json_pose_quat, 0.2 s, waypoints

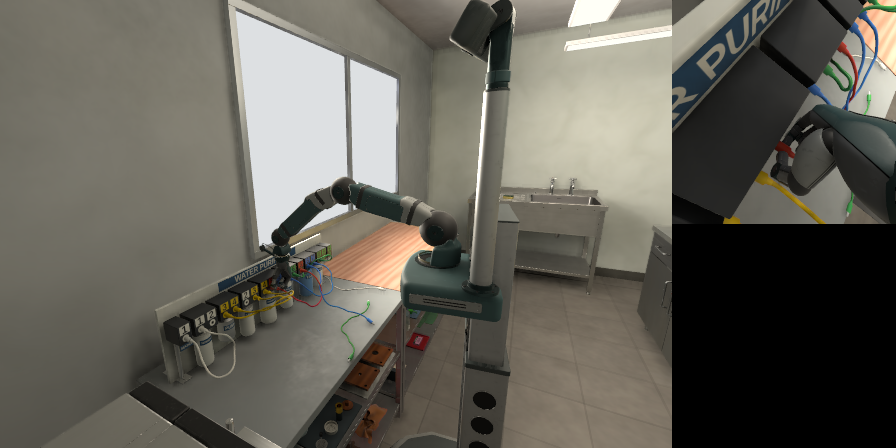R 700 -33 171, 17 58 -80, -21 -77 -60, 0, tips 17 36 105, 19 58 107, 6 45 63. Base. Camera -6 1002 768, 37 -90 -25, -93 -37 -4
{"arm": {"position": [0.700, -0.033, 0.171], "rotation": [0.314, -0.939, 0.130, -0.047], "gripper": 0.000, "thumb": [0.017, 0.036, 0.105], "index": [0.019, 0.058, 0.107], "middle": [0.006, 0.045, 0.063]}, "base": [0.000, 0.000, 0.000]}

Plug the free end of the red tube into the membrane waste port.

{"arm": {"position": [0.710, -0.035, 0.172], "rotation": [0.314, -0.939, 0.129, -0.049], "thumb": [0.021, 0.053, 0.095], "index": [0.023, 0.038, 0.094], "middle": [0.006, 0.044, 0.063]}}
